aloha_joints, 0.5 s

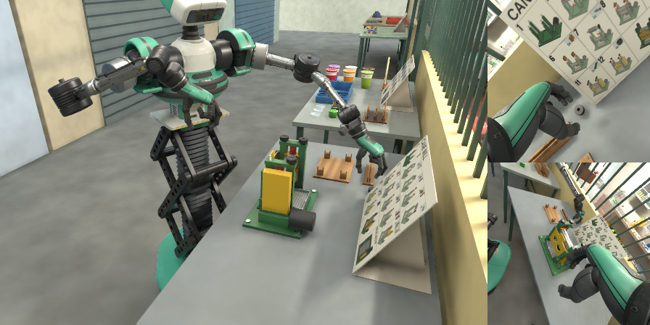R joints 66 71 -43 113 108 -80 -29, 415 -223 333, -1 0 -100, 35 94 -1, 42, tips 15 18 124, 24 76 126, 6 76 125, -10 41 66, -21 39 59. L joints 79 47 -94 69 54 -48 58, 643 333 83, 0 -1 -100, -95 -31 0, 46, tips 15 -16 125, 23 -77 126, 6 -77 125, -10 -40 66, -21 -39 59. Torso joints 316. Base. Camera 1272 -757 706, -70 56 -44, 63 78 -1
[1.371, 0.812, -1.644, 1.203, 0.936, -0.835, 1.013, 0.48, 0.015, -0.016, 0.125, 0.023, -0.077, 0.126, 0.006, -0.077, 0.125, -0.010, -0.040, 0.066, -0.021, -0.039, 0.059, 1.148, 1.239, -0.754, 1.970, 1.893, -1.404, -0.504, 0.44, 0.015, 0.018, 0.124, 0.024, 0.076, 0.126, 0.006, 0.076, 0.125, -0.010, 0.041, 0.066, -0.021, 0.039, 0.059, 0.316, 0.000, 0.000, 0.000]

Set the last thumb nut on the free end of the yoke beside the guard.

[1.336, 0.673, -1.629, 1.001, 0.871, -0.893, 1.178, 0.47, 0.015, -0.016, 0.125, 0.023, -0.078, 0.126, 0.006, -0.077, 0.125, -0.010, -0.040, 0.066, -0.021, -0.039, 0.059, 1.148, 1.238, -0.754, 1.969, 1.893, -1.404, -0.505, 0.44, 0.015, 0.018, 0.124, 0.024, 0.076, 0.126, 0.006, 0.076, 0.125, -0.010, 0.041, 0.066, -0.021, 0.039, 0.059, 0.316, 0.000, 0.000, 0.000]
